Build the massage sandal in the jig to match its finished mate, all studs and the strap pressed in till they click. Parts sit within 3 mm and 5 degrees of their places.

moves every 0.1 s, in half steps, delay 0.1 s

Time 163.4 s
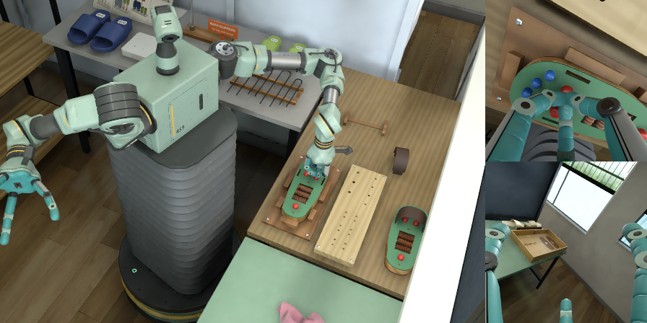C547 R386729415519507402402501481142t500418647i571541647m429541647e436692466 L570841551500600501553501415000t500506646i506497646m495496646e575777621

L459466438t500484490i479512484m521513484
L443468415t500483489i478513483m522513483
L433478402t500482489i477513482m523513482
L431490393t500482488i476513481m523514481
L434504396t500481488i475514480m524514480
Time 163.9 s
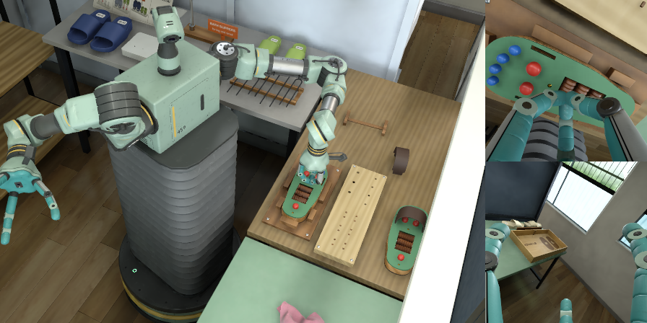C547 R385729415519507402402501481142t500418647i571541647m429541647e435692467 L559837533500600501553501415000t500506646i506497646m495497646e577777603

L439512403t500480487i474514479m525515479
L450520422t500485491i480511486m519511486
L464524448t500492496i489507493m511506493
L480530473t500499499i497502498m503502498
L490534489t500500499i498502498m502501499
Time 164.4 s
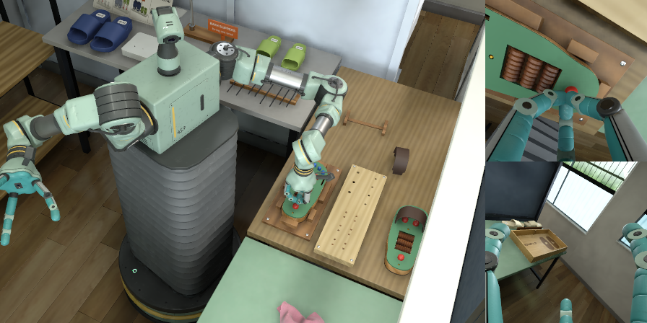C547 R385729414520507402402501480142t500418647i571541647m429541647e435692467 L551841520500600501553501415000t500508646i507497646m494496646e575781586

L497532498
Lt500493496i490506494m509505495
Lt500481488i475514481m522514482
Lt500474481i467519470m530518471
Lt500474481i466519469m531519470
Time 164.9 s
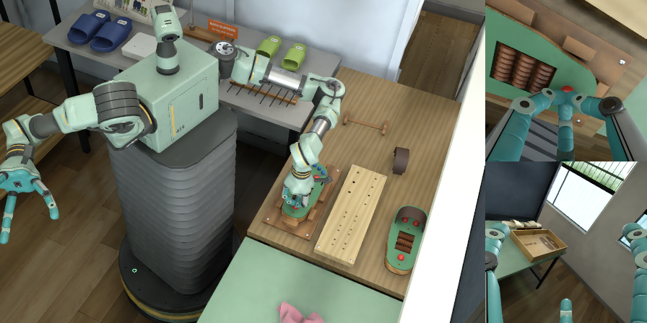C547 R385729415520507402402501480142t500418647i571541647m429541647e435692466 L551842519500600500553500415000t500506644i507497645m496496645e574782585

Lt500475482i466519469m531519470
L499520502t500474482i466519469m531520470
L499506502t500474481i465519467m532520468
L502488504i465519468m532520469
L512470510495496497500t500488491i478512482m519513483
L525454521488490490500t500518502i509494499m489495500
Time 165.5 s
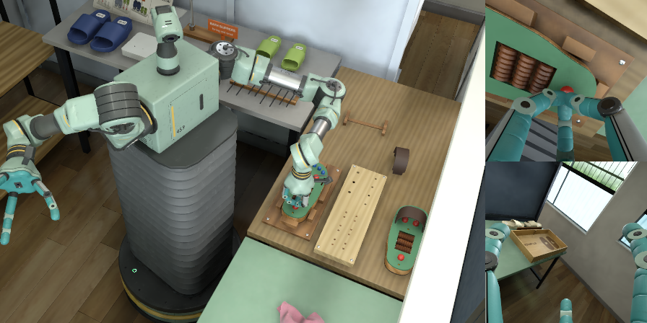C547 R386729414519507402402501481142t500418647i571541647m429541647e435692466 L551841519500600501553500415000t500505644i506497645m496496644e574781585

L544448535481482481500t500534503i532481502m467482503
L557454549476478475500t500539503i534479503m466480503
L576462559472476473500m471484502
L589468565472476473500i513492500
L600472570475476472500
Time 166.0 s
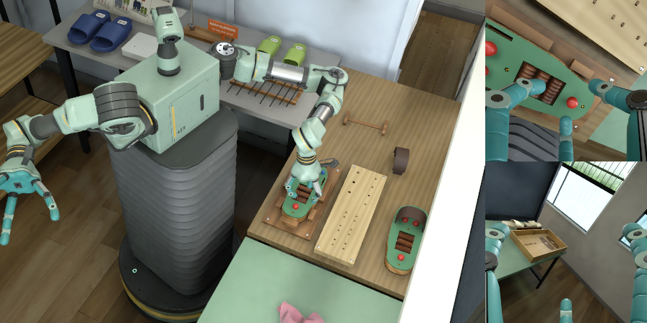C547 R385729415520507402402501481142t500418647i571541647m429541647e435691467 L562833526515598487562481424071t500545647i538479647m463479647e577777602

L606476571479476474500
L610480573484476477500
L611482574487478480500
L613484576492478483500
L615486577496478488500
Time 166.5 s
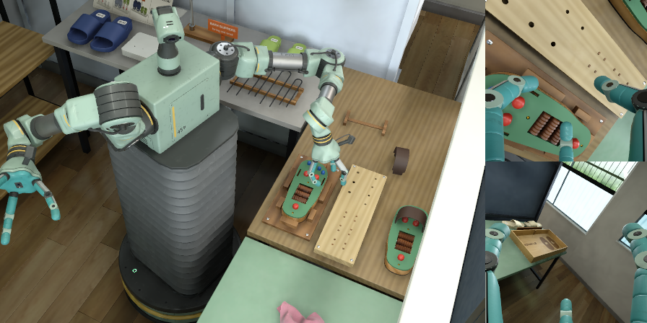C547 R386729415520507402402501480142t500418647i571541647m429541647e435692467 L584829540533592479568461438078t500547647i541477647m459477646e575775624

L615488577500478493500
L613492576500478496500
L614494574501478498500
L614494574502478501500
L616496575504478505500
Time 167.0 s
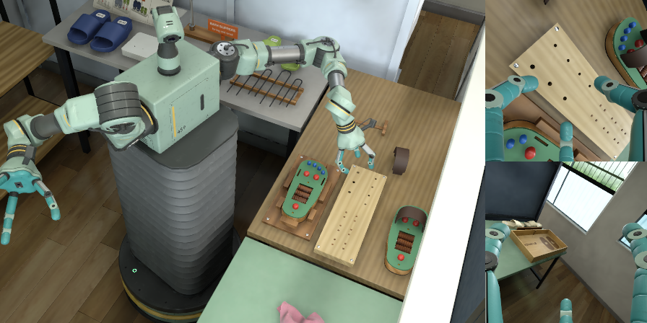C547 R386729415520507402402501480142t500418647i571541647m429541647e435692467 L608827555540590484575458449078t500547647i541477647m459477646e572774635

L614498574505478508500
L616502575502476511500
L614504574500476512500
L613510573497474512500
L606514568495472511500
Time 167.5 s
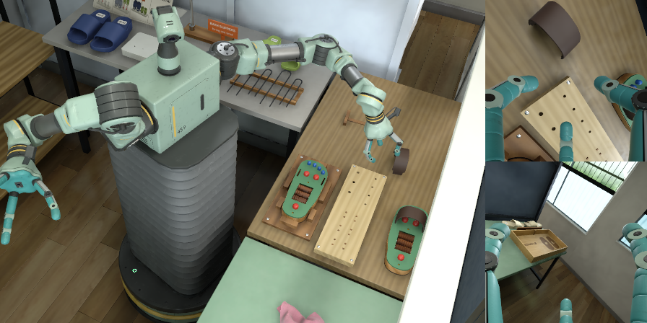C547 R386729415520507402402501480142t500418647i571541647m429541647e435692467 L631828570535593491585465462078t500547647i541477647m459477646e572773634

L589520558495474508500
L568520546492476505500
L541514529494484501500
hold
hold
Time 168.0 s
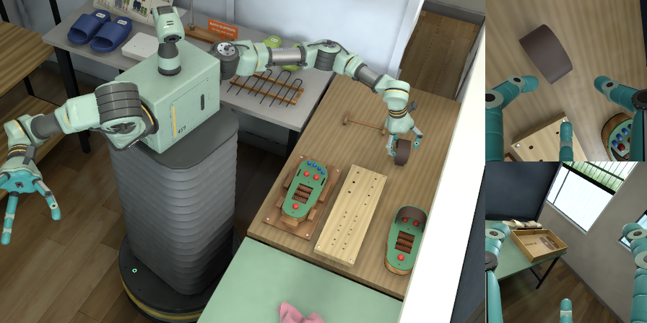C547 R386729415520507402402501480142t500418647i571541647m429541647e435692467 L647832580531595493592468477078t500547647i541477647m459477646e573775629

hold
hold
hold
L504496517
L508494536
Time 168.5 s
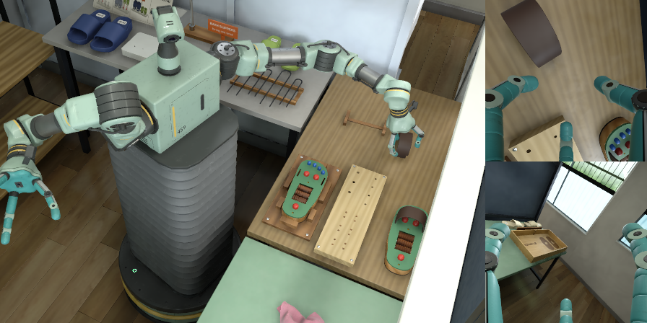C547 R386729415519507402402501481142t500418647i571541647m429541647e435692467 L647832581531595493592468478078t500547647i541477647m459477646e573775629

L515494562
L519494577
L520494580498502499500
L517496566
L509496544
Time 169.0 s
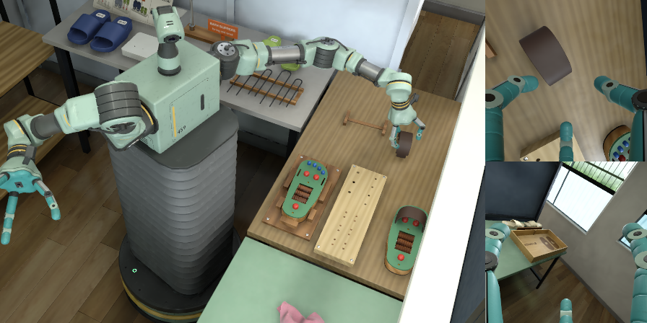C547 R386729415520507402402501480142t500418647i571541647m429541647e435692467 L651832593531595492592468478078t500547647i541477647m459477646e572774635

hold
hold
hold
hold
hold
hold
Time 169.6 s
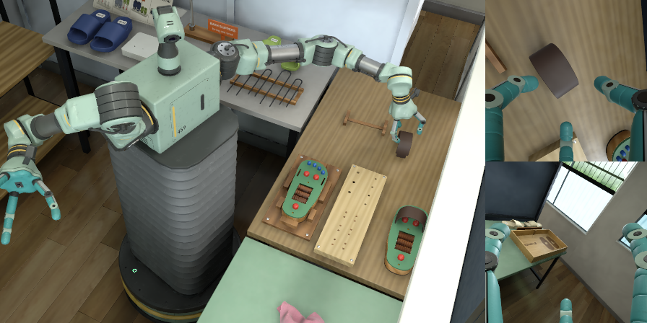C547 R386729415519507402402501480142t500418647i571541647m429541647e435692467 L652832597532595492592467477078t500547647i541477647m459477646e571774635

L503508514
L506522528
L508536532502502501500
L505542525
L503546514
L498544506501500498500
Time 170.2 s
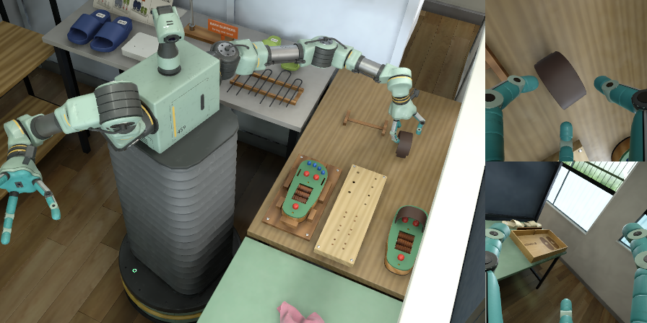C547 R386729415520507402402501480142t500418647i571541647m429541647e435692467 L654838601531595492592468476078t500547647i541477647m459477646e571777635

L497530501
hold
hold
L497498501
Lt500496500i496502500m504502501
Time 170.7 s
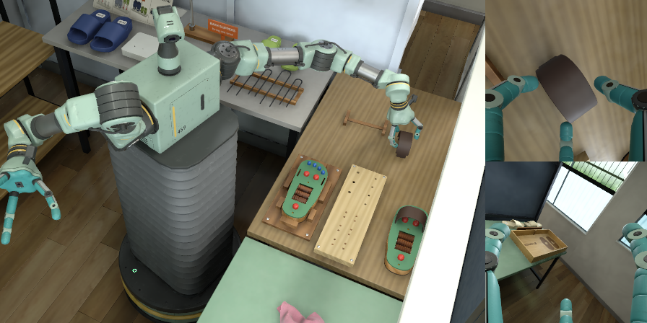C547 R386729415519507402402501480142t500418647i571541647m429541647e435692467 L654843602532595493592468476078t500547647i541477647m459477646e571779635

Lt500489500i490505500m510505501
Lt500496499i495503499m505502500
Lt500497500i498501500
Li499501499m502502499
Lt500494499i494504499m506504499
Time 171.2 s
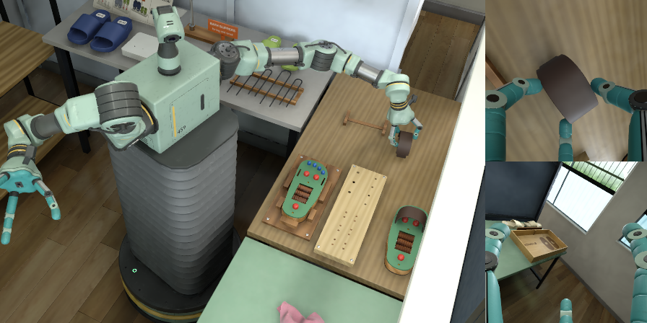C547 R386729415519507402402501481142t500418647i571541647m429541647e435692467 L654843602532595493592468476066t500542647i535479647m465479647e571779635

Lt500494499
Lm505504499
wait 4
L496494500
hold
hold
hold
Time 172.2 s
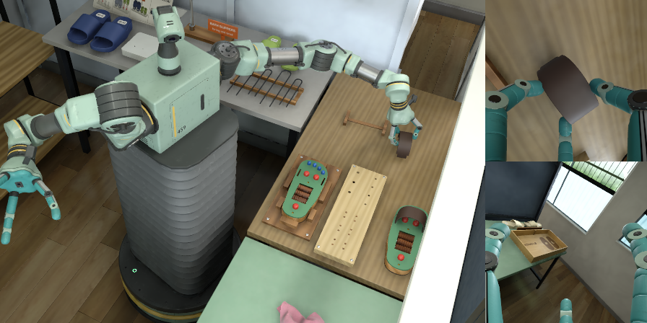C547 R386729415519507402402501480142t500418647i571541647m429541647e435692467 L654843602532595493592468476060t500541647i532479646m470481646e571779635

L497490501
L497482501
L497476501
L496474500
L496480500
hold
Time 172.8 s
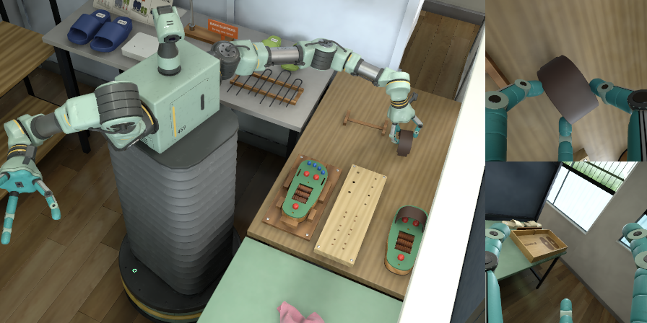C547 R386729415519507402402501481142t500418647i571541647m429541647e435692467 L654840602532595493592468476060t500541647i532479646m470481646e571777635

hold
hold
hold
L487484494502512501500
L475474486506524502500
L461464479509536501500
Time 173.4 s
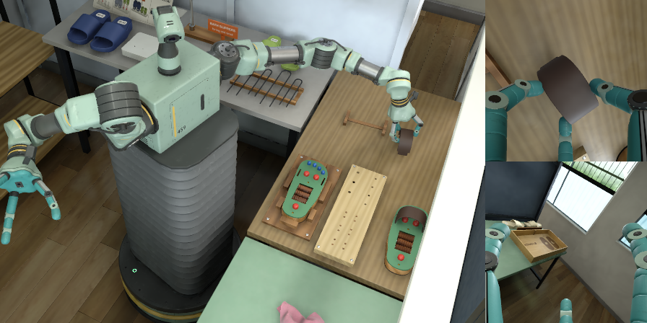C547 R386729415519507402402500480142t500418647i571541647m429541647e435692467 L653838601531595492591468472060t500541647i532479646m470481646e571776636

L448462474512542500500
L437462469512546500500
L428462463513546499500
L422466459511546498500
L414468456512546496500
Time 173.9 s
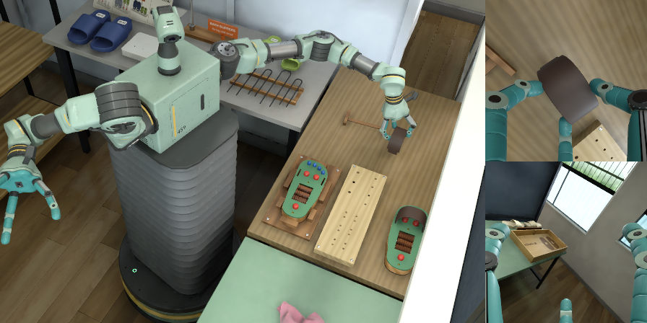C547 R386729415519507402402501481142t500418647i571541647m429541647e435692467 L641831595529595491577471443060t500541647i532479646m470481646e568772643

L407470452510546495500
L402472449510546495500
L401474448510544495500e491484518
L397478445509544497500e495484511
L397480445510544499500
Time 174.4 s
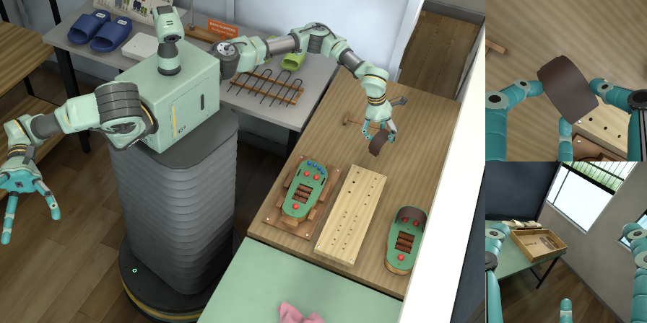C547 R386728415519507402402501481142t500418647i571541647m429541647e435691467 L622826584530595489554474420060t500541647i532479646m470481646e565769649

L395484444508546503500
L397486445507546504500
L397488445504546505500
L399490446503546507500
L399492449502546508500
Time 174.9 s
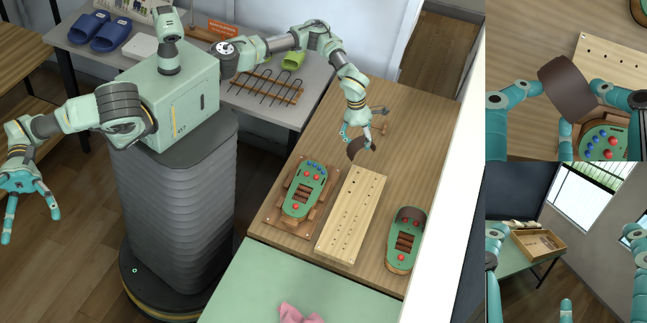C547 R386729415519507402402501481142t500418647i571541647m429541647e435692467 L601824573524596485527479406060t500541647i532479646m470481646e565768649

L404494450501546510500
L409496453500546512500
L415498455499546513500
L420500458497546515500
L425504461495544516500
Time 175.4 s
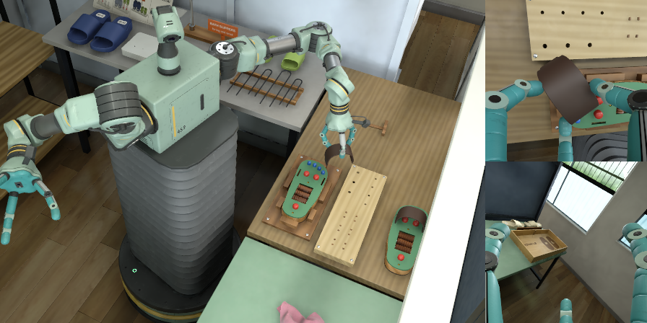C547 R386729415519507402402501481142t500418647i571541647m429541647e435692467 L585823564512597480500480402060t500541647i532479646m470481646e567769645

L430506464495544516500
L438508467493544515500
L445508471493544515500
L454510475492544512500
L463512481493540510500
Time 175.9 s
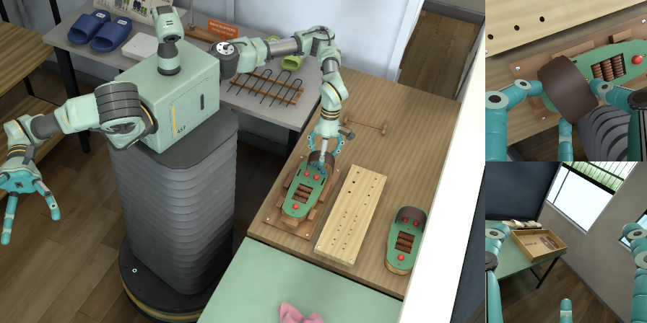C547 R386729415519507402402501480142t500418647i571541647m429541647e435692467 L571825557495597475472475407060t500541647i532479646m470481646e569770641

L475508486494528506500
hold
hold
L497498501
hold
